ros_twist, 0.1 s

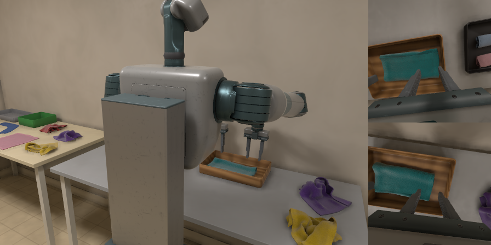R 750 -119 921, 0 3 -100, -2 -100 -3, 58. L 756 107 921, 0 -4 -100, 3 100 -4, 58. Base. Camera -666 -417 1532, 85 45 -28, 47 -88 1

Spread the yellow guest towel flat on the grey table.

right_twist: {linear: {x: -0.002, y: -0.002, z: 0.006}, angular: {x: 0.00, y: 0.00, z: 0.00}}
right_gripper: {position: 0.058}
left_twist: {linear: {x: -0.005, y: 0.000, z: 0.005}, angular: {x: 0.00, y: 0.00, z: 0.00}}
left_gripper: {position: 0.058}
cmd_vel: {linear: {x: 0.000, y: 0.000}, angular: {z: 0.00}}
